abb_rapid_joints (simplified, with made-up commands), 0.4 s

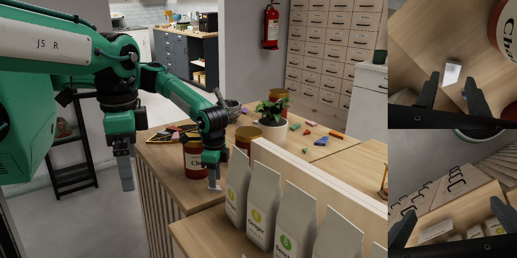R joints -13 126 24 132 122 -73 49, 393 -312 289, 0 0 -100, 0 100 0, 110. L joints 81 10 -95 79 -98 82 -140, 617 -33 39, 1 0 -100, 49 87 0, 39. Torso joints 705. Base. Camera 450 -820 581, 13 90 -41, 99 -16 -5
T_ROB_R: MoveAbsJ [-12.6,126.1,24.1,132.0,122.2,-72.8,48.8], v10, fine, tool0;
T_ROB_R: g_MoveTo 110.0;
T_ROB_L: MoveAbsJ [81.3,10.4,-94.7,78.6,-97.8,82.0,-140.5], v10, fine, tool0;
T_ROB_L: g_MoveTo 38.6;
Set_torso [704.8];
Set_base [0.0,0.0,0.0];

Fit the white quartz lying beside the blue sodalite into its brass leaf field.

T_ROB_L: MoveAbsJ [80.1,10.1,-95.5,77.9,-98.7,80.8,-140.7], v50, fine, tool0;
